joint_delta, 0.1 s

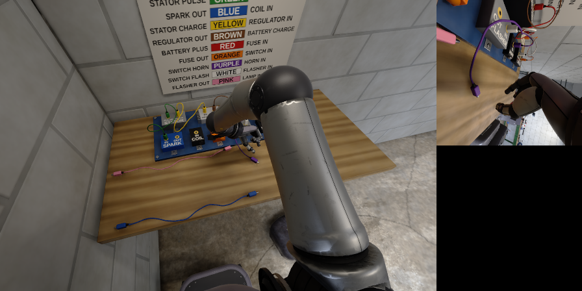R joints 122 3 11 87 110 71 -91, 492 -256 85, -51 -41 -76, 63 -78 0, 14, tips 13 20 104, 13 58 106, 5 37 62, -8 34 56. Torso joints 800. Base. Head -14 52. Camera 125 -20 616, 60 -15 -78, -25 -97 0

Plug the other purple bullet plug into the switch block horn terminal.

R465501499481500490527500t500500500i499500500m500499499r500500500 B500500500
